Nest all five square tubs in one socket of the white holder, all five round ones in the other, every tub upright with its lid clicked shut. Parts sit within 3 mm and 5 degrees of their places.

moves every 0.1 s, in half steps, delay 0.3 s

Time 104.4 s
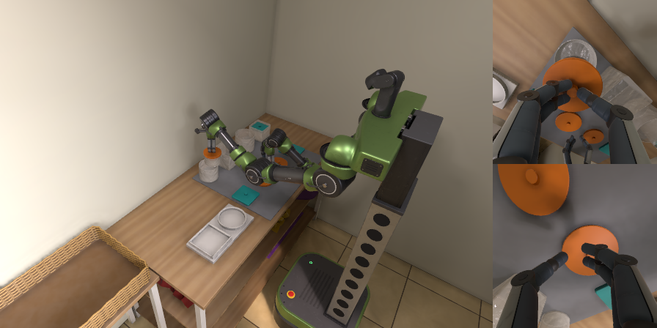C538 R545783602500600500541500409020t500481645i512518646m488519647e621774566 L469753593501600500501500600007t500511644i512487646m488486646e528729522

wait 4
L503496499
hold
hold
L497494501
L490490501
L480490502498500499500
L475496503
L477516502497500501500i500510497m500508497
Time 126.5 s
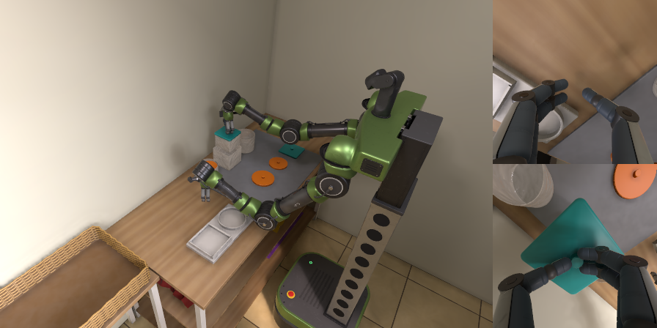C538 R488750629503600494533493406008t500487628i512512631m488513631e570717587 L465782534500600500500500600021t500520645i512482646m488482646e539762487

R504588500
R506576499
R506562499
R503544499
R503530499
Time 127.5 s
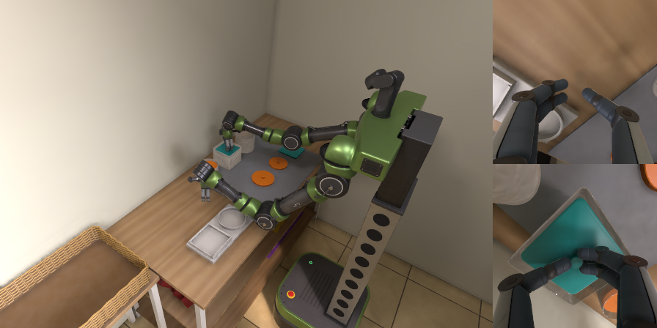C538 R488778629503600493533493406008t500487628i512512631m488513631e573726586 L465782534500600500500500600021t500520645i512482646m488482646e539762487

Rt500502499i500497498m500497498
Rt500500501i500500501m500500501
Rt500498500i500502500m500502500
Rt500497500i500503500m500503500
Rt500496500i500504499m500504499
hold
Rt500496501
Rt500496501
hold
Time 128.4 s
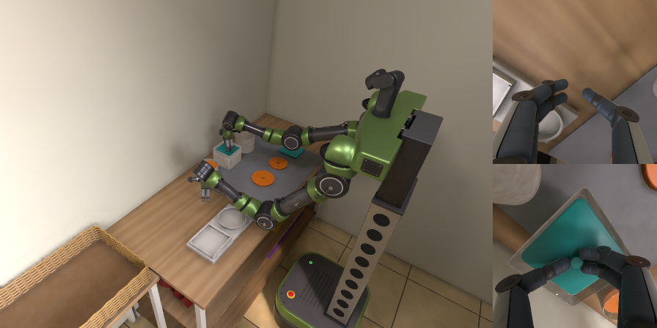C538 R488778629503600493533493406013t500485627i512515631m488515631e573726586 L465782534500600500500500600021t500520645i512482646m488482646e539762487

R503498499t500497501
Rt500497501
R503496499
R504488500
R504476500
R508460498t500501501i500502500m500501500
R514444500
R534442498
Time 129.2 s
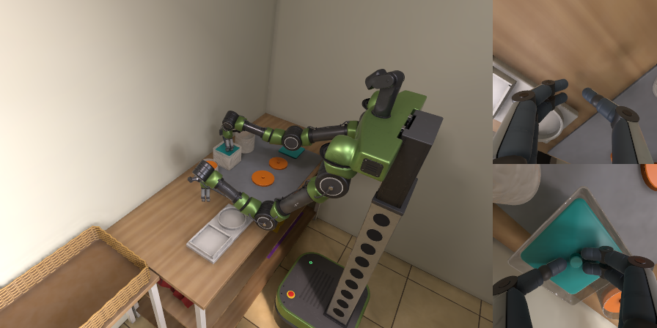C538 R488777629503600493533493406020t500480628i512517631m488517630e573726586 L465782534500600500500500600021t500520645i512482646m488482646e539762487

R559452500502500501500
R591470499t500500501
R621490496502500501500
R638506496503500499500
R645520495503500499500
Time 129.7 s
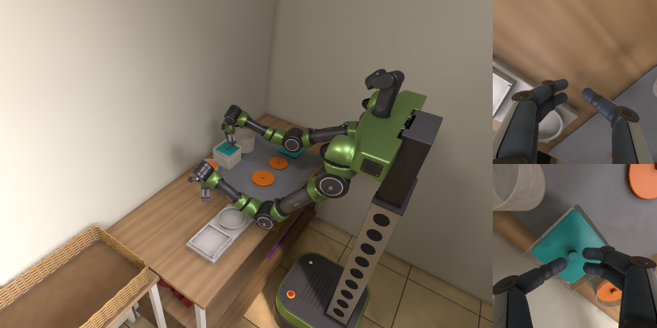C538 R492768629503600494533493406020t500481629i512518631m488518630e576730586 L465782534500600500500500600021t500520645i512482646m488482646e539762487

R647530496503500499500
R645538495503498499500
R644544497503498499500
R644546497503498499500
R644548497503500499500
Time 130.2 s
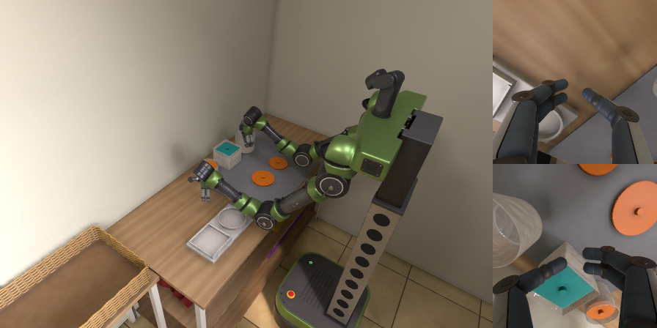C538 R519769628501600496533496406020t500481630i512519631m488518630e593753583 L466782534500600500500500600021t500520645i512482646m488482646e538762487

R643548496503500499500
R633550497503500499500
R615552498503500499500
R587556498
R556558498
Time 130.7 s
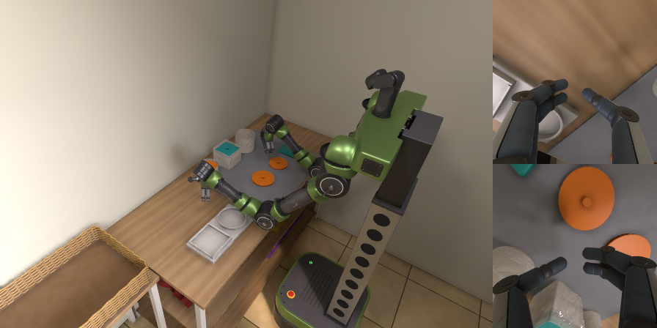C538 R548779628500600499533499406020t500481630i512519631m488518630e616770577 L466782534500600500500500600021t500520645i512482646m488482646e538762487

R530552498
R514540500502500501500
R506526499
hold
hold
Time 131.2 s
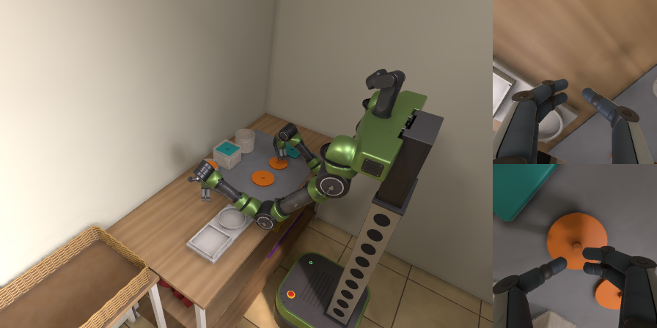C538 R565791628501600500533499406020t500481630i512519631m488518630e634777569 L466782534500600500500500600021t500520645i512482646m488482646e538762487

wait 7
R500500500
hold
hold
hold
R501502498
R501504498
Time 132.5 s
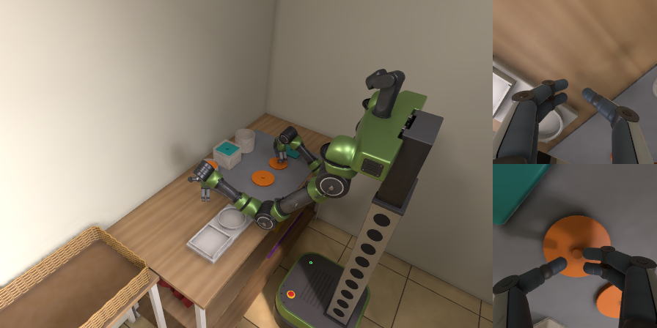C538 R565794628500600500534500406020t500481630i512519631m488518630e635777568 L466782534500600500500500600021t500520645i512482646m488482646e538762487

R501512498
R501520498498500499500
R501526498
R501526498
R503522499
R503516499
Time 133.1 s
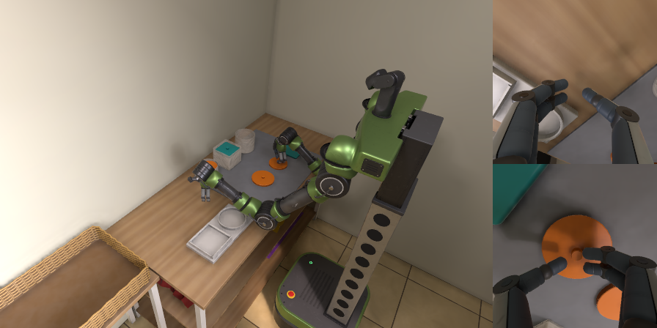C538 R565795628500600500534500406020t500481630i512519631m488518630e635778568 L466782534500600500500500600021t500520645i512482646m488482646e538762487

hold
R503508499
Rt500499501
Rt500503501i500496500m500496500
Rt500504501i500495500m500495500
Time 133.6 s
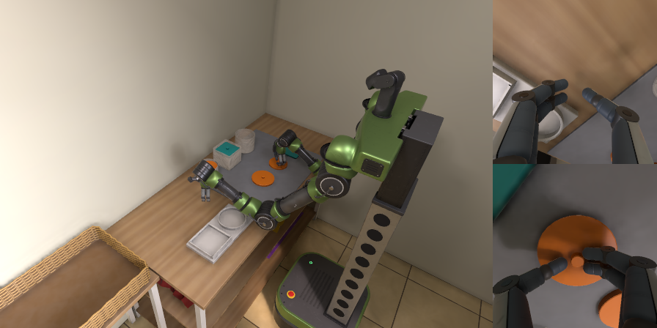C538 R565799628500600500534500406020t500482629i512519631m488518630e636778567 L466782534500600500500500600021t500520645i512482646m488482646e538762487

Ri500495500
Rt500504501i500500499m500495500
R502506497t500504501m500501500
Rt500504501i500501500m500501500
Rt500504501
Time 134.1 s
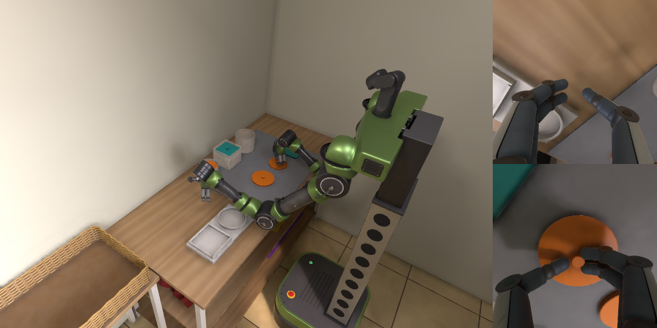C538 R565799628500600500533500406013t500485629i512516631m488514631e636778567 L466782534500600500500500600021t500520645i512482646m488482646e538762487

Rt500499500i500499500m500498499
Rt500501499i500497498m500496498
Rt500504497i500494497m500494497
Rm500494498
Rt500505498
hold
